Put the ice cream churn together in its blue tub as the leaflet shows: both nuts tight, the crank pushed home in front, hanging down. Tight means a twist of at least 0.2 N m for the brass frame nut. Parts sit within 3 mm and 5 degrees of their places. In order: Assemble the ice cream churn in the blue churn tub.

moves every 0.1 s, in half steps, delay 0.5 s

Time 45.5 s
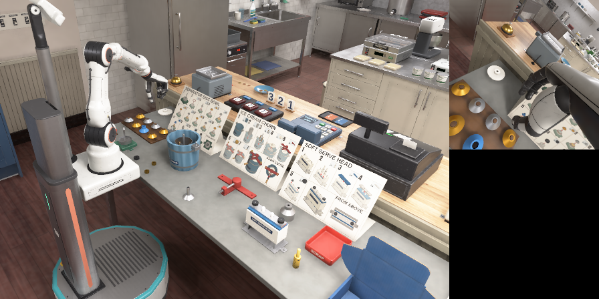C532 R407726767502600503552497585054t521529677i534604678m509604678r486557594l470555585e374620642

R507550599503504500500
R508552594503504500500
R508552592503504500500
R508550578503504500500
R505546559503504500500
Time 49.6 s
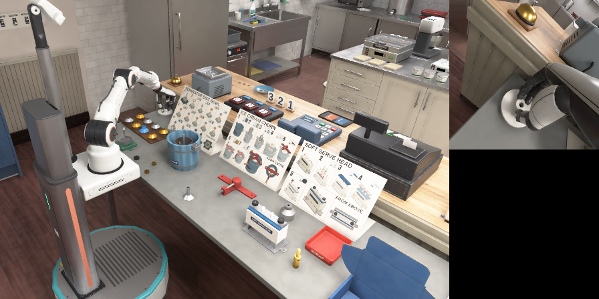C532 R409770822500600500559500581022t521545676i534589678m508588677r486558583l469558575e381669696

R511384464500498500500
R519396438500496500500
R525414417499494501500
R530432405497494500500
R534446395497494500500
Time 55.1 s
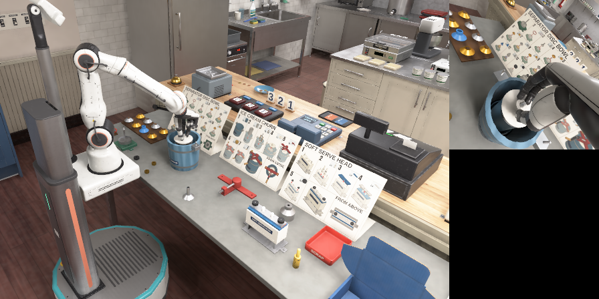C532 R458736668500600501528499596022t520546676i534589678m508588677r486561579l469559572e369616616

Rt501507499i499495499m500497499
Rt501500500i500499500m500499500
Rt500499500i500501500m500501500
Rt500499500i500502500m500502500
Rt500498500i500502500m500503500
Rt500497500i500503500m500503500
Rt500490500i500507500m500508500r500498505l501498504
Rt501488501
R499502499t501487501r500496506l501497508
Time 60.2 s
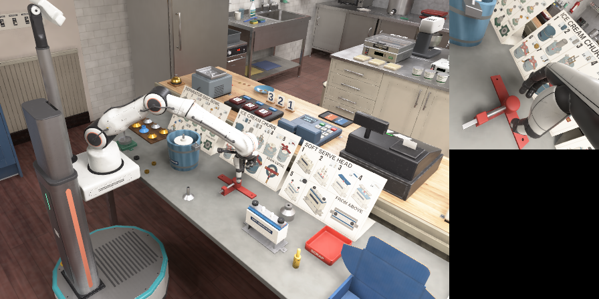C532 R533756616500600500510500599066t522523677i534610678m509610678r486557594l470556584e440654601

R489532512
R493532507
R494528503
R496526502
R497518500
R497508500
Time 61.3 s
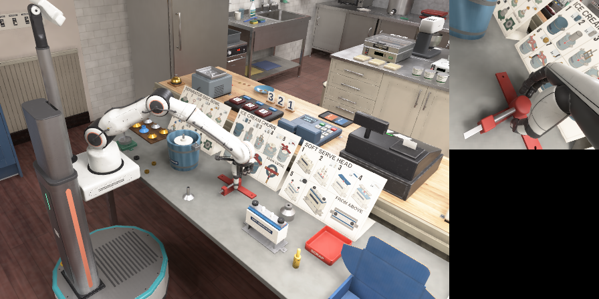C532 R530769620500600500510500599066t522523677i534610678m509610678r486557594l470556584e442657602

Rt500513500i500488500m500489500
Rt500513500i500487500m500488500
Rt500511500i500487500m500488500
Rt499498500i500494500m500490500
Rt500505499i499496499m500498499
Rt501520495i498492497m499494497r500501497l501500497
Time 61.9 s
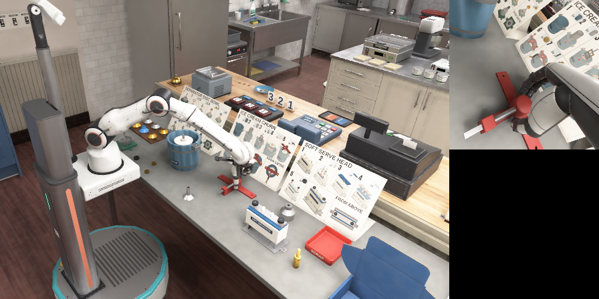C532 R530770620500600500510500599053t522530677i534604678m509605678r486557594l470556584e442657602

Rt503534490i498487496m499490495r500500496
Rt503535489i498484495m499486494r500500496l501501496
Rt504535489i498481495m500484494r500500496l501501496
Rr500500496
Rr500501496l501501497
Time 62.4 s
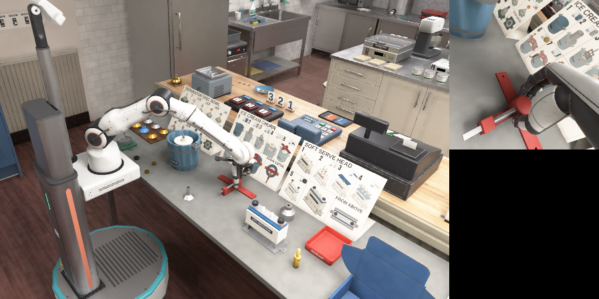C532 R530770620500600500510500599040t521534677i534595678m509596678r486557593l470556583e442657602

Rr500501496l500501497
hold
Rr500501496l500501497
R497492500
hold
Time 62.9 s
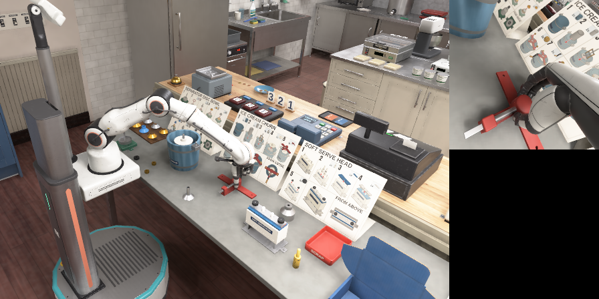C532 R530770620500600500510500599037t522537676i535595678m509596678r486558586l470557577e442657602

Rr499502498l500501498
hold
hold
R499474499
R499450499
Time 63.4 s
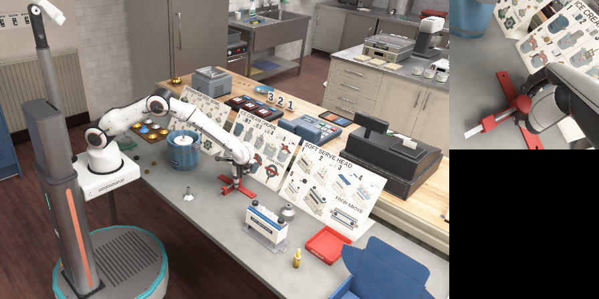C532 R530770620500600500510500599037t522537676i535595678m509596677r486559581l469559573e442657602

R499418501
R499392504
R505380513
R507384525
R493396546
R474406561
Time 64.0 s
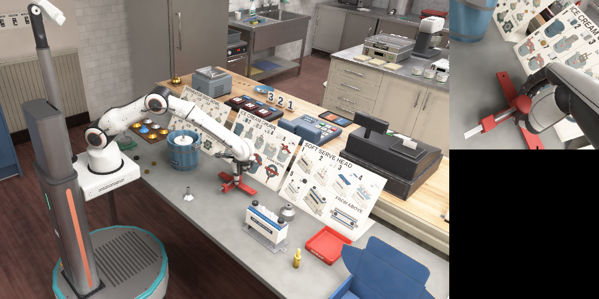C532 R530757620501600500510500599037t522537676i535595678m509596677r485560580l469559572e439653602

R452420570500502503500
R435436571
R422448573
R415456569499502501500
R411462568
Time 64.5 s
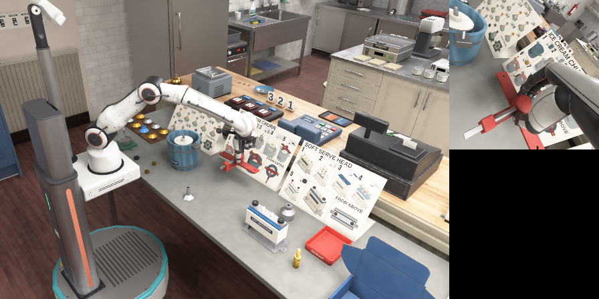C532 R529732629501600500510500599037t521537676i535595678m509596677r485560580l469559572e431642608

R408466565
R404472561
R402476557502502504500
R399482554
R396486551
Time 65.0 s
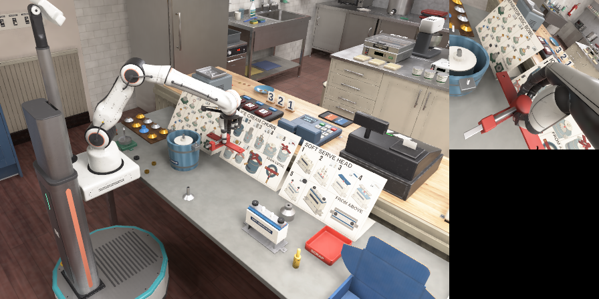C532 R508719649500600499512501599037t522537676i535595678m509596677r485560580l469559572e410627615

R394490544
R395494537
R409502525500502503500
R431510513
R462508503
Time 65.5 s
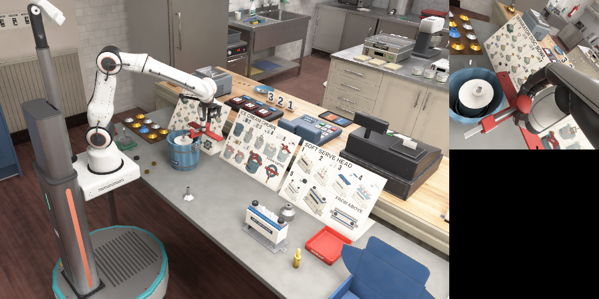C532 R481714665499600499514501599037t522537676i535595678m509596677r485560580l469559572e385618618

R487504499
hold
hold
hold
Rt505534489i496481494r500501499
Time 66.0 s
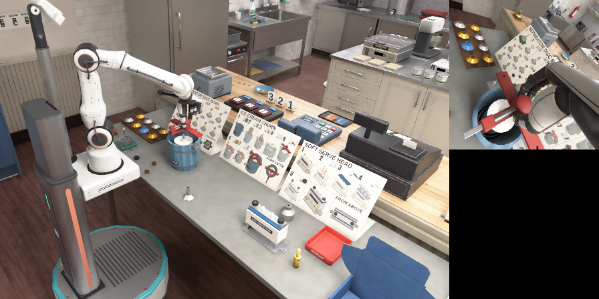C532 R459716671499600500515501599037t522537676i535595678m509596677r485560580l469559572e367616615

hold
hold
R499498499
R501500499
R501500499
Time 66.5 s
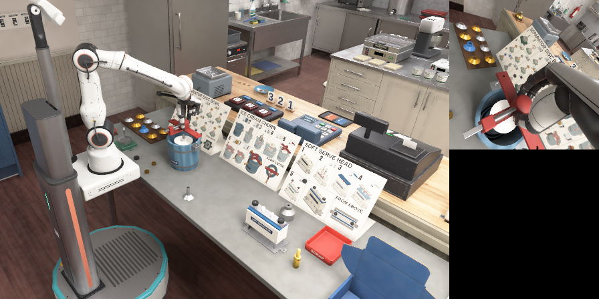C532 R460717671498600500515501599037t522537676i534595678m509595677r485560580l469559572e367616615

hold
hold
R497500497499498501500t502534489
R496506496500496503500
R494512495500496503500
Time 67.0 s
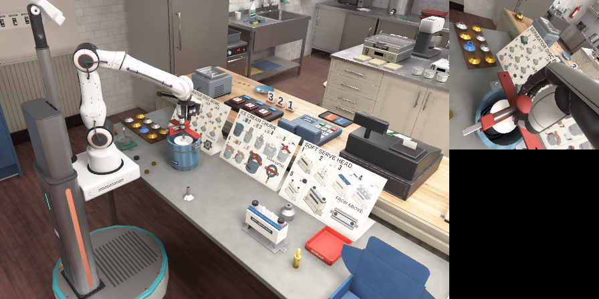C532 R460717671498600500514501599037t523537676i534595678m509595677r486561579l469559572e368616616

R493516493499496504500
R494516492499496504500
R497514494
R497510497500498500500
R499506499
R499504499
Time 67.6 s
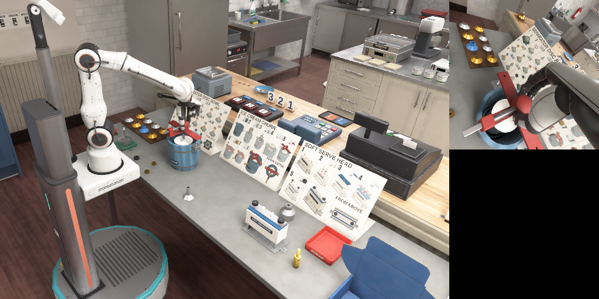C532 R459720670497600499512501599037t522537676i534595678m509595677r486561579l469559572e370616616

R499502499
hold
hold
hold
R499502499
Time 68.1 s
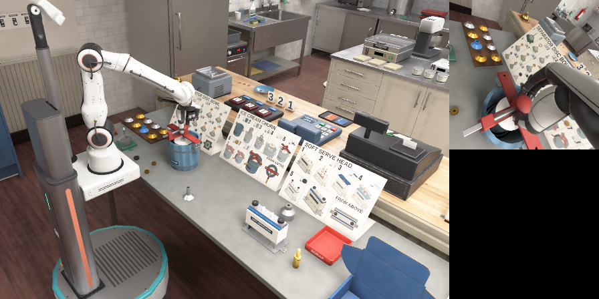C532 R458724669496600499510501600037t522537676i533595678m509595677r486561579l469559572e372616616

R499508499
R500514500
R500516500
R499514499
R499508499
hold
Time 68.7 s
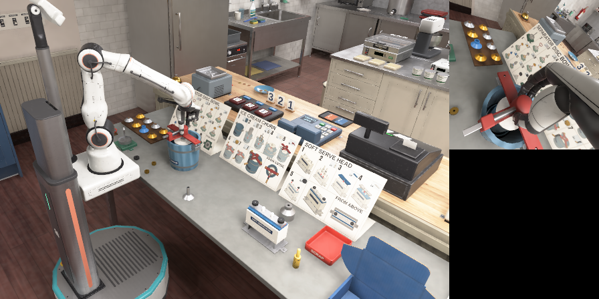C532 R458725669496600499510501599037t523536676i533595678m509595677r486561579l469559572e372616616

Rt501534489m500486495
hold
hold
R499502499t500518496i499490498m500493498
Rt501500500i500499500m500499500
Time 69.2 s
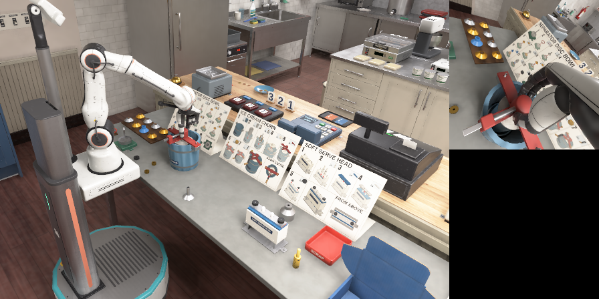C532 R458729669496600499510501600037t522537676i533595678m509595677r486561579l469559572e374617617

Rt500499500i500501500m500501500
Rt500499500i500502500m500501500
Rt500499500i500502500m500502500
Rt500498500i500502500m500502500
Rt499492500i500508500m500509500r500498505l501498505
Rt499493500l500498505
Rt499496500m500505500r500496506l501497508
Rr500498507l500499505
Rr500499506l500500504
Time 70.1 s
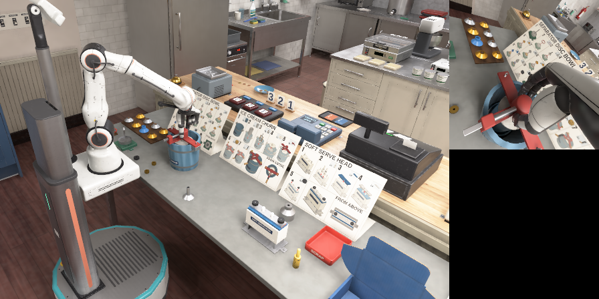C532 R458729669496600499510501600043t523534677i534598679m509598678r486561579l469559572e374617617

Rr500501505l501500502
Rr500500503l501500502
Rr500500503l501500502
Rl500500502
R500488500
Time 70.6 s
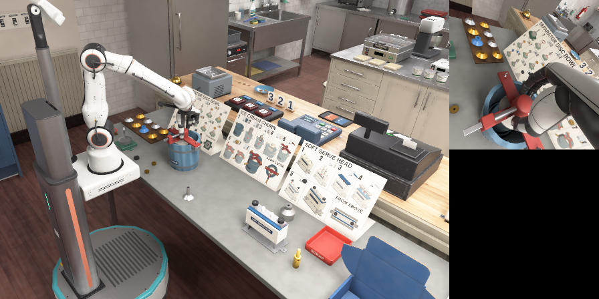C532 R458729669496600499510501600057t521527677i534605679m509606678r486557589l469556580e374617617

R500468500l501499501
R504440504t500505500i500493499m500495500l501499501
R513412509
R525402523500510500500t500505500m500495500
R538406538500526500500t500501500i499500500m501500500
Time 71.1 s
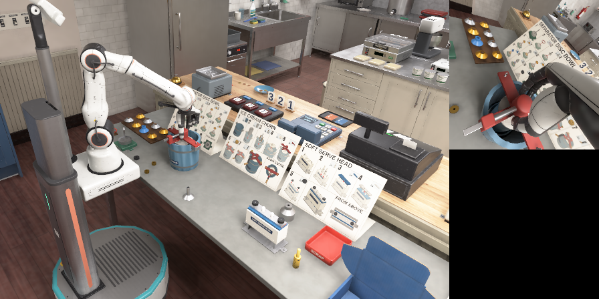C532 R458729669496600499510501600057t521527677i534605679m509606678r486557594l469556584e374617617

R537420542500538500500t500508498i499497499m500496499r500500498l500500498
R527438536500544500500t500501500i500499500m500498500r500500499l501500500
R515454528500546497500t500507499i500498500m500497499r500500499l500500499
R507462522500546497500t501515497i500493499m500493498r500501496l500501497
R499470518501544496500t500501500i500501500m500499500r500500501l500500501
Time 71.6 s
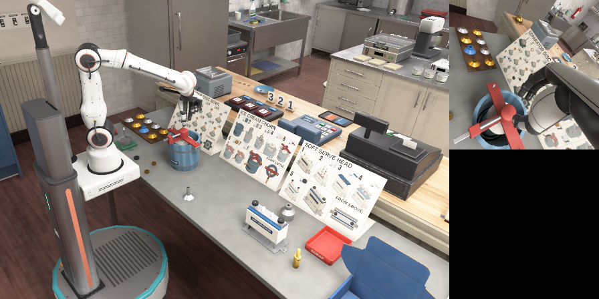C532 R464707674496600500519501598046t522533677i534599678m509600678r486557594l470555585e369616616

R496478513501542496500t499493502i500503501m500502502
R493482510500540497500t499489502m500504502
R492484509500538497500
R489488506500536497500
R486490503499534499500
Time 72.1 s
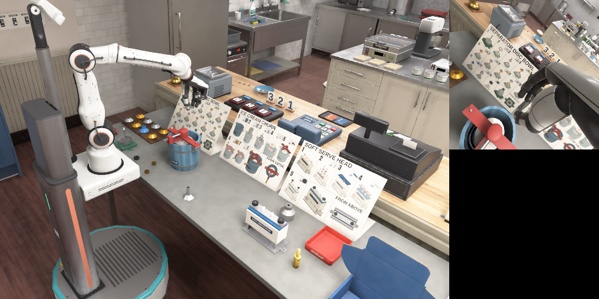C532 R468694682496600501558502581027t522546674i533593677m509594676r486557591l470556582e361617613

R483492504499536499500
R483494504499536499500
R480496501499536499500
R479498500497540500500
R473502497497542500500
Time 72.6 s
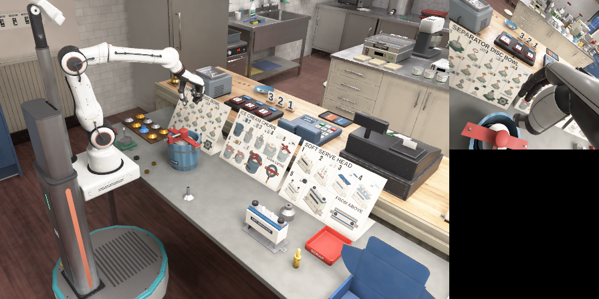C532 R465690684497600502583501555042t521535676i533598678m509598678r486557594l470555585e354618607

R469506496497546500500
R460512493497554500500
R450520489497560500500
R441532484497566503500
R432546476497572503500
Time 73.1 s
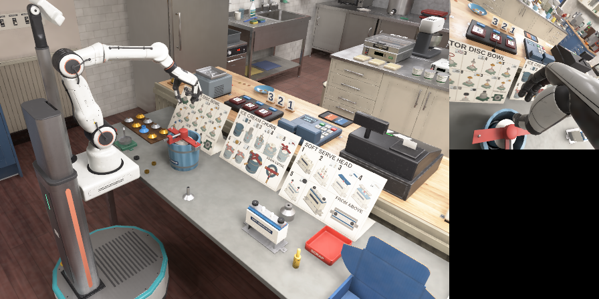C532 R460690684499600502598500520042t521535676i533598678m509598678r486557594l470555585e353619602

R425562472496574504500
R419576467496572504500
R422590464495564506500
R428598463496556507500
R435604465497546506500
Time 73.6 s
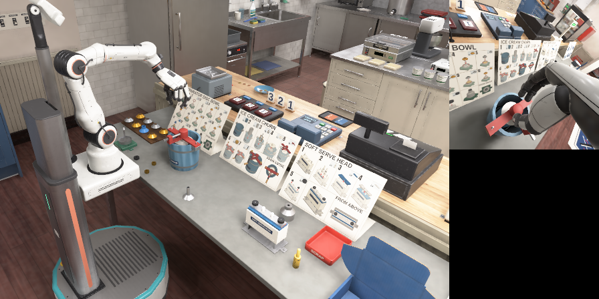C532 R445696680502600503592500461042t521535676i533598678m509598678r486557594l470555585e359618599

R442606466497536506500
R448612468497528506500
R459614473499520504500
R469614477499512504500
R478606483
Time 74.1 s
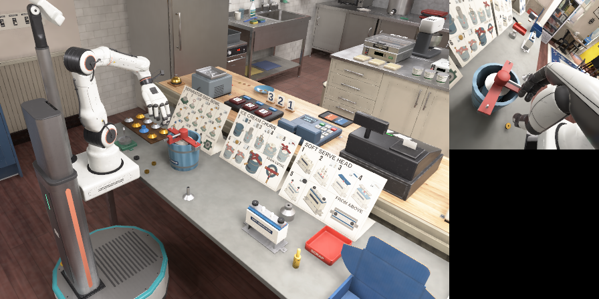C532 R424724670502600501553500415042t521535676i533598678m509598678r486557594l470555585e365617608

R487586488502502504500
R493558493
R496532496
hold
R501500499
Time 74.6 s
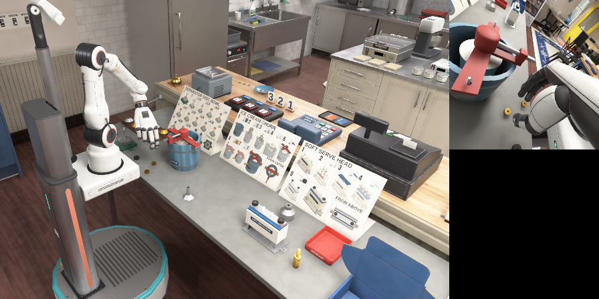C532 R416752665501600499541499409042t521535676i533598678m509598678r486557594l470555585e372617624

hold
hold
hold
R504508496
R509520490
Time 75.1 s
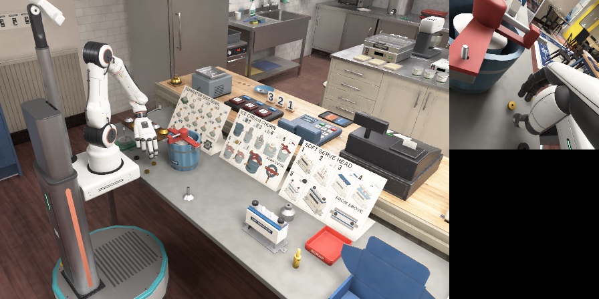C532 R415760664500600500540500409042t521535676i533598678m509598678r486557594l470555585e374618630

R515534487
R515542487
R509542490
R503536494
R500526497
R500514500
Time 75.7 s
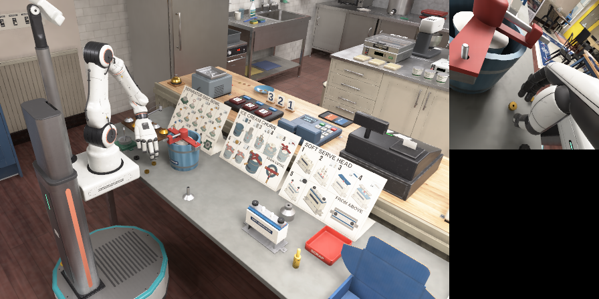C532 R416765663500600500540500408042t521535676i533598678m509598678r486557594l470555585e376618634

R501506499
hold
hold
hold
hold
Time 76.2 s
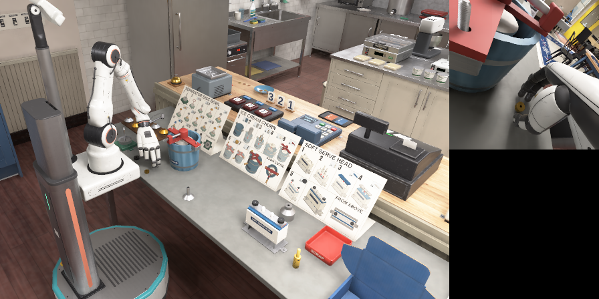C532 R418774662500600500540500408042t521535676i533598678m509598678r486557594l470555585e380621642

Rt501503501i500497500m500497500
Rt500508500i500491500m500491500
Rt500512500i500488500m500488500
Rt500506500i500495500m500497500
Rt501514497i499494498m500495498r500500498l500500498
Rt503526492i498488496m499488495r500500496l501500496
Rt504534487i498484494m499483493r500500496l501501496
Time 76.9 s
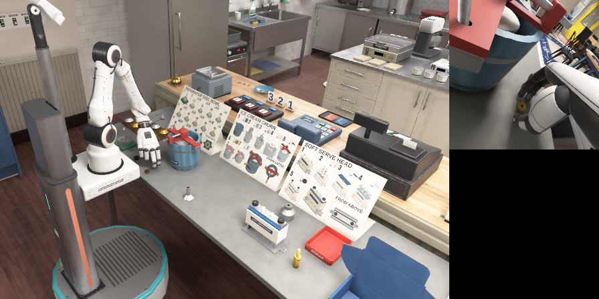C532 R418774662500600500540500409040t521535677i533596678m509596678r486557594l470555585e380621642

Rt503529489r500500496l501501496
Rt502529489i498484495r500500496l501501496
Rr500500496
Rr500501496l500501497
Rr500501496l500501497
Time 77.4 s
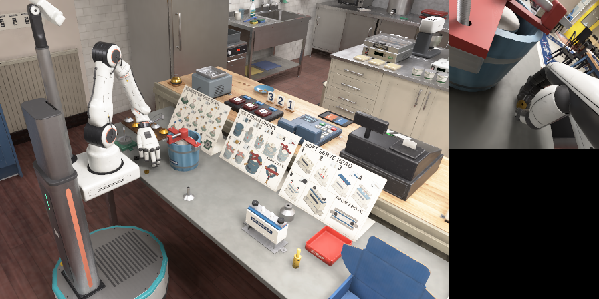C532 R418774662500600500540500409016t522549676i533586677m509586677r486557591l470555582e380621642

hold
R500496500i497486495r499501497l500501497
R500480500
R500456500t502528489r499502498l500501498
R500422497
